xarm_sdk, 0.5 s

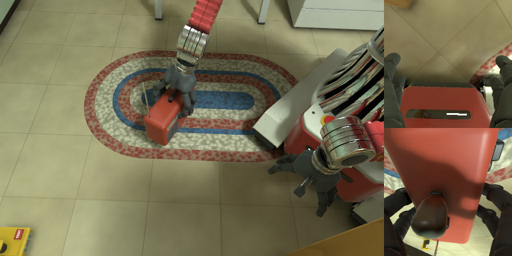R 445 -458 150, 32 -5 -95, -25 96 -13, 74, tips 19 -46 146, 18 44 146, -18 44 146, -18 -46 146. L 398 -17 206, 0 0 -100, 0 -100 0, 126, tips 18 74 147, 18 -74 147, -18 -74 147, -18 74 147. Camera 767 -46 865, -37 -36 -85, -73 69 2
right.set_servo_cartesian([444.9, -457.9, 150.1, -171.9, 17.3, -162.9])
right.set_gripper_position(500)
right.move_thumb(18.5, -46.4, 145.7)
right.move_index(18.4, 43.8, 146.3)
right.move_middle(-18.4, 43.5, 146.3)
right.move_ring(-18.4, -46.1, 146.1)
left.set_servo_cartesian([398.0, -16.9, 205.6, -179.9, 0.1, 0.0])
left.set_gripper_position(850)
left.move_thumb(18.4, 74.0, 146.6)
left.move_index(18.4, -74.1, 146.5)
left.move_middle(-18.4, -74.1, 146.5)
left.move_ring(-18.4, 74.1, 146.5)

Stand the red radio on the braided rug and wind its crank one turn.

right.set_servo_cartesian([325.4, -477.8, 148.4, -172.6, 17.5, -175.4])
right.set_gripper_position(402)
right.move_thumb(18.4, -8.7, 137.1)
right.move_index(18.4, -11.5, 125.2)
right.move_middle(-18.4, -10.9, 125.2)
right.move_ring(-18.4, 7.4, 129.1)
left.set_servo_cartesian([398.0, -16.8, 205.8, -179.9, 0.1, 0.0])
